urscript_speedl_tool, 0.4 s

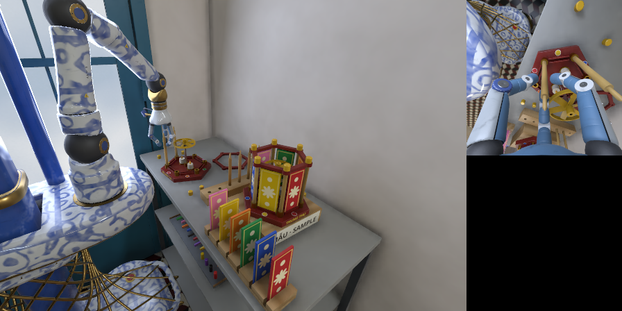R -291 396 887, 0 100 0, 83 0 56, 23, tips 0 -20 146, 17 10 146, -17 10 146. Base. Camera 542, 1 46 89, 100 -2 0

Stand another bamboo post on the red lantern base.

speedl(in_tool([-0.006, 0.004, -0.128, 0.00, 0.00, 0.00]), a=5)
rq_move(213)
set_thumb([0.000, 0.000, 0.000])
set_index([0.000, 0.000, 0.000])
set_middle([0.000, 0.000, 0.000])
set_base([0.000, 0.000, 0.000])
